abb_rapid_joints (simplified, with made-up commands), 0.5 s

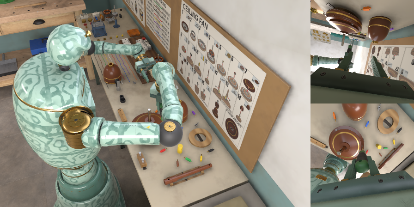R joints 98 29 -81 107 136 -126 -105, 445 -105 231, 0 -3 -100, 73 -68 2, 31. L joints 51 57 -51 94 154 -67 -62, 499 178 184, 10 -95 -30, 99 10 0, 55. Torso joints 312. Base. Camera 104 -901 1103, 25 67 -70, 93 -36 -1
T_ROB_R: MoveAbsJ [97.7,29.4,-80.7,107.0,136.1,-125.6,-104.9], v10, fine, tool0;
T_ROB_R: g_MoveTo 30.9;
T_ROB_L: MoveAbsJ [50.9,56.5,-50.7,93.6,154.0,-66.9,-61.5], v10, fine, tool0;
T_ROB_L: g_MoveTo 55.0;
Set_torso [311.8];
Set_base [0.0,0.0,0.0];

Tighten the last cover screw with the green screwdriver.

T_ROB_R: MoveAbsJ [108.1,29.5,-93.9,106.3,134.0,-110.5,-51.4], v150, fine, tool0;
T_ROB_R: g_MoveTo 21.5;
T_ROB_L: MoveAbsJ [51.1,56.4,-50.8,93.5,154.0,-67.0,-61.4], v10, fine, tool0;
Set_base [0.0,0.2,0.0];
